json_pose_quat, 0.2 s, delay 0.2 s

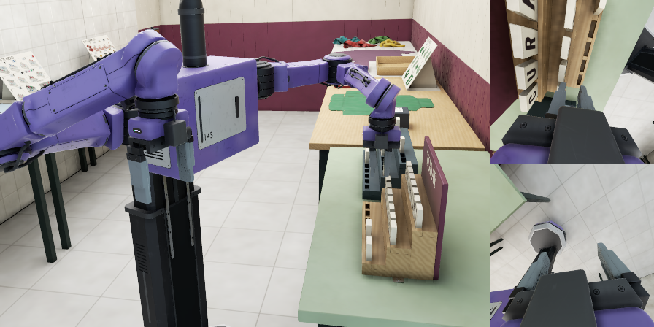R 328 -408 330, 0 0 -100, 0 -100 0, 94. L 446 276 148, 1 0 -100, -92 -39 -1, 26. Base. Camera 908 -958 648, -56 75 -34, 81 58 -4
{"right": {"position": [0.328, -0.408, 0.330], "rotation": [0.001, -1.000, 0.000, 0.000], "gripper": 0.094}, "left": {"position": [0.446, 0.276, 0.148], "rotation": [0.001, -0.835, 0.550, -0.006], "gripper": 0.026}, "base": [0.000, 0.000, 0.000]}

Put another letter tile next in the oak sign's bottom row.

{"right": {"rotation": [0.000, -1.000, 0.000, 0.000]}, "left": {"position": [0.418, 0.381, 0.147], "rotation": [0.001, -0.835, 0.550, -0.003]}}
